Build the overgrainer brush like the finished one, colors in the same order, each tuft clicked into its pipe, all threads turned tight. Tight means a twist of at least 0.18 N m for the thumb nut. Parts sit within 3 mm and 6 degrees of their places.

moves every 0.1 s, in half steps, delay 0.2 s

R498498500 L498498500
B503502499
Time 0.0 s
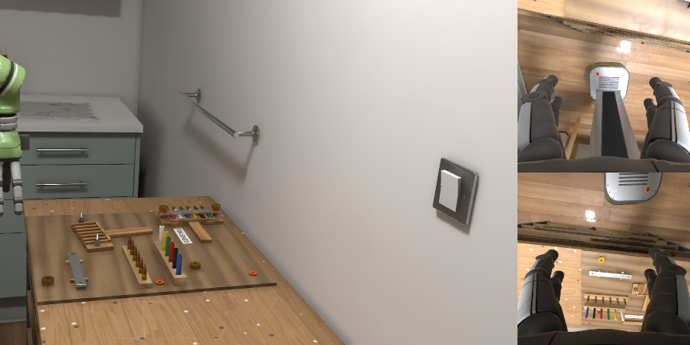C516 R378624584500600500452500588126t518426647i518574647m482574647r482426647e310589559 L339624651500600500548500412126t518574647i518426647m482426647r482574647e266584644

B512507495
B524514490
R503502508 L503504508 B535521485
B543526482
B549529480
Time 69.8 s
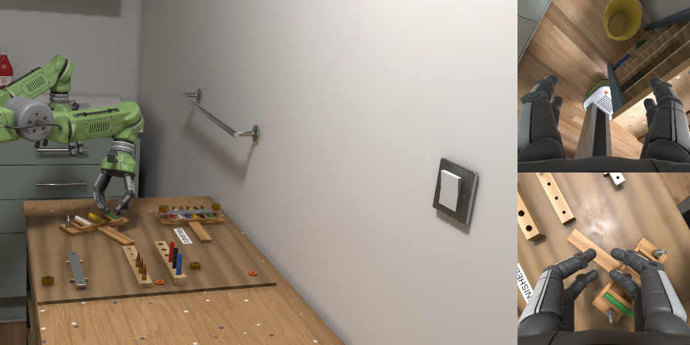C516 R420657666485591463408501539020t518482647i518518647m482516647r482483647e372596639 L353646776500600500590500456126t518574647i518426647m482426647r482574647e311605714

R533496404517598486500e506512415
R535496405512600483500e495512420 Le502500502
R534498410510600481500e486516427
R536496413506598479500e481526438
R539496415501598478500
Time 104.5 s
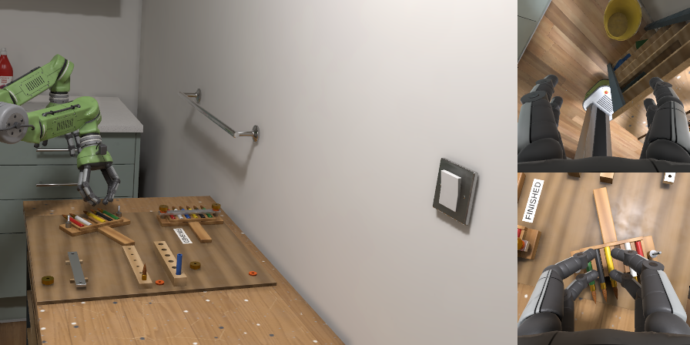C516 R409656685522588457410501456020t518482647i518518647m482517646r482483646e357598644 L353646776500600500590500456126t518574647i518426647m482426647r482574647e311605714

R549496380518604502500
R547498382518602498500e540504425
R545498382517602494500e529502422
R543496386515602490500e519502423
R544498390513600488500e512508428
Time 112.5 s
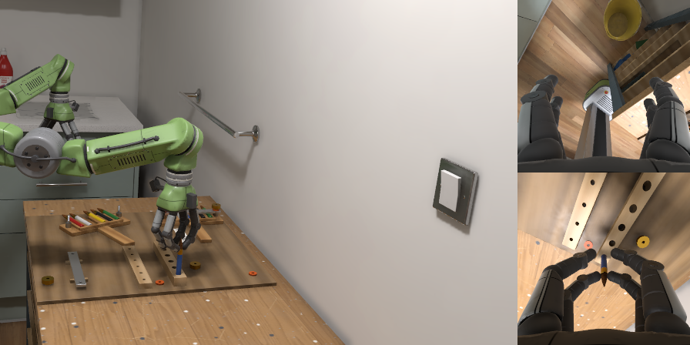C516 R467653610500600500563500577019t518482646i518518647m482517641r482484641e391603603 L353646776500600500590500456126t518574647i518426647m482426647r482574647e311604714

Rm500498504r500502504
Rm500496504r500504504
Rm500497502r500503502
Rr500501502
hold
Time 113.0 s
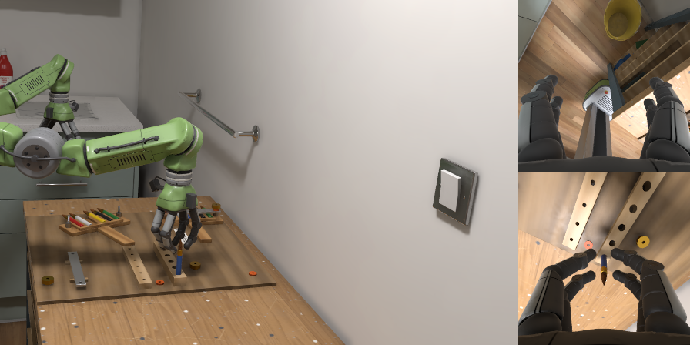C516 R467653610500600500563500577020t518482647i518518647m482520646r482480645e391603603 L353646776500600500590500456126t518574647i518426647m482426647r482574647e311604714

hold
R496508502481500478500
R492518503465500456500
R490520503458500446500
R492516503457500445500
R494518503458500446500
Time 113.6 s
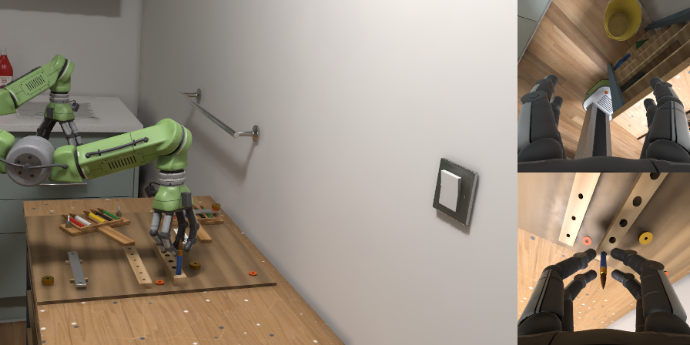C516 R467655610521596483563500577020t518482647i518518647m482520646r482481647e377615607 L353646776500600500590500456126t518574647i518426647m482426647r482574647e311604714

R498520500460500450500
R500514500474500469500
R500504498490500487500
hold
R498500498
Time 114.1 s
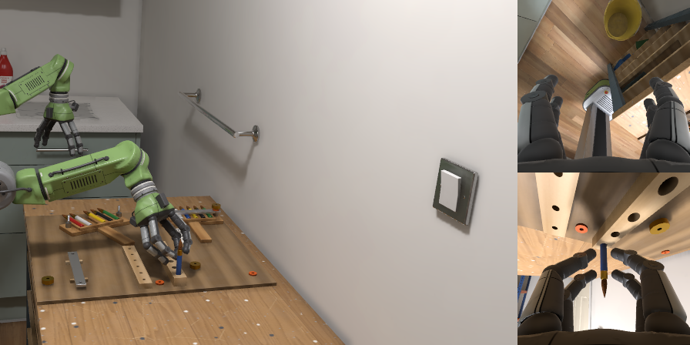C516 R467658610555571456563499577020t518482647i518518647m482520646r482481647e362627610 L353646776500600500590500456126t518574647i518426647m482426647r482574647e311604714

Rm500490501r500509500
Rm500483496r500518495
Rm500483495r500517495
Rm500486494r500514494
Rm500479490r500521490
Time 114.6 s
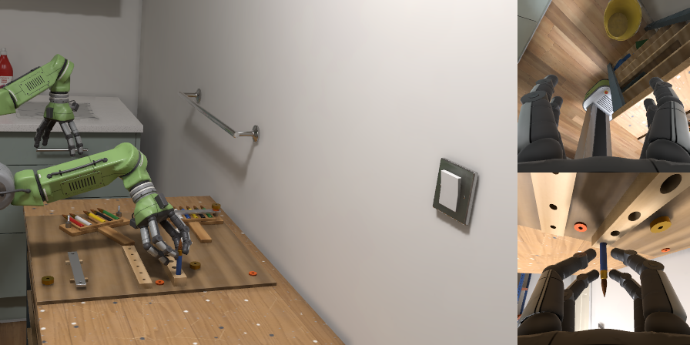C516 R467659610555571456563499578020t518482647i518518647m482512646r482489646e362627609 L353646776500600500590500456126t518574647i518426647m482426647r482574647e311604714

Rr500521489
hold
Rm500480490
hold
hold
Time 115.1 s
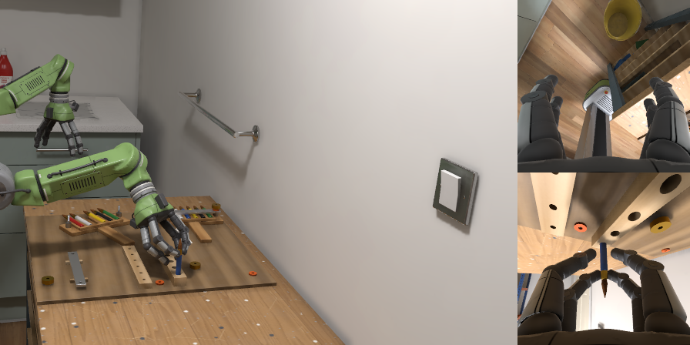C516 R467659610555571456563499577019t518482646i518518647m482511646r482490645e362627609 L353646776500600500590500456126t518574647i518426647m482426647r482574647e311604714

R498476498
R492454503502496502500
R472452519505476509500
R450464538510452519500
R430482554513430529500
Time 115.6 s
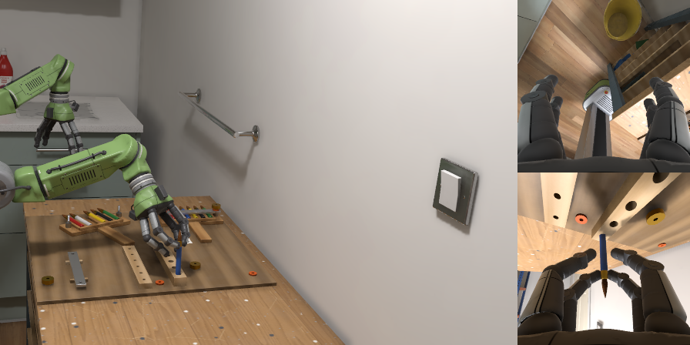C516 R465652612556573462557499582019t518482646i518518647m482511646r482490645e360626609 L353646776500600500590500456126t518574647i518426647m482426647r482574647e311604714

R419498564512416537500
R417504568505410542500
R422506571499408542500
R424508575493408541500
R426506577486408540500
